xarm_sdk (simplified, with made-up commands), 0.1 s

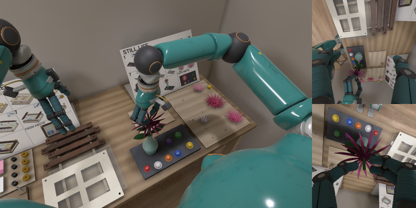R 397 67 246, 2 3 -100, -37 93 3, 20, tips 0 -19 130, 12 18 130, -12 18 130. L 477 291 343, -4 -19 -98, 98 -18 -1, 126, tips 0 75 145, 12 -74 147, -12 -74 147. Base. Camera 47 227 750, 58 -32 -75, -49 -87 -1
right.set_servo_cartesian([397.2, 66.5, 246.0, 178.5, 1.5, -158.1])
right.set_gripper_position(137)
right.move_thumb(0.0, -19.2, 129.8)
right.move_index(11.5, 18.1, 130.4)
right.move_middle(-11.5, 18.1, 130.2)
left.set_servo_cartesian([477.4, 290.7, 343.2, -179.6, 11.0, 79.8])
left.set_gripper_position(850)
left.move_thumb(0.0, 75.1, 145.4)
left.move_index(11.5, -74.1, 146.5)
left.move_middle(-11.5, -74.1, 146.5)
base.move(0.0, 0.0, 0.0)

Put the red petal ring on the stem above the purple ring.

right.set_servo_cartesian([397.8, 61.6, 282.0, 178.5, 1.5, -158.1])
right.set_gripper_position(136)
right.move_thumb(0.0, -19.6, 128.9)
right.move_index(11.5, 18.2, 130.3)
right.move_middle(-11.5, 17.6, 130.0)
left.set_servo_cartesian([477.3, 290.8, 343.3, -179.5, 11.0, 79.8])
base.move(0.0, 0.1, 0.0)
